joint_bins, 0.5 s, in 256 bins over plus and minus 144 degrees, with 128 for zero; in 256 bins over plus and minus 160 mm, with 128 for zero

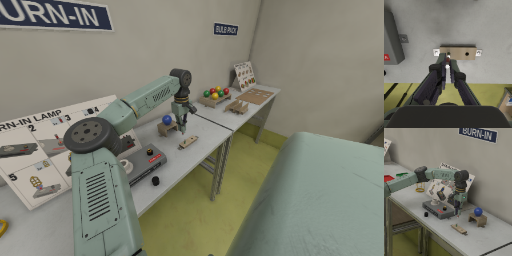R joints 8 109 83 74 74 102 94, 618 -431 112, 0 0 -100, 0 -100 0, 6. Torso joints 587. Base. Camera 216 -65 485, 56 -61 -57, -73 -68 0

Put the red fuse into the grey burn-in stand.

109 128 122 141 125 130 131 9 128 128 128 128
